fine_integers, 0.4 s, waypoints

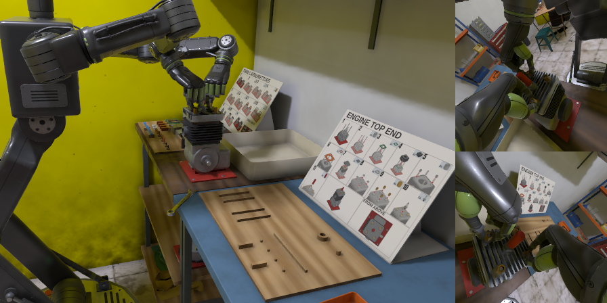R 453 -32 241, 9 -3 -100, 63 -78 8, 1, tips 16 36 124, 16 58 126, 7 45 63, -10 43 56, -22 42 51. L 525 38 237, -9 -3 -100, 58 81 -8, 1, tips 17 -37 124, 16 -60 126, 6 -45 63, -10 -42 56, -22 -42 51. Base. Camera 102 -1226 559, 34 87 -35, 94 -35 4
45300,-3244,24069,29075,10282,1146,131,1552,3555,12413,1568,5831,12584,653,4540,6258,-966,4276,5578,-2190,4183,5079,52497,3839,23680,-9452,-29149,872,61,1687,-3687,12422,1555,-5969,12555,638,-4526,6344,-978,-4208,5645,-2191,-4174,5123,0,0,0

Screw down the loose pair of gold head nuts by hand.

45095,-3298,24059,28095,13058,1203,675,1569,3089,12429,1561,6294,12586,648,4544,6253,-977,4298,5574,-2156,4185,5069,52481,3827,23592,-6707,-29939,971,605,1681,-3216,12439,1445,-6421,12589,633,-4523,6327,-993,-4141,5661,-2127,-4093,5195,0,0,1
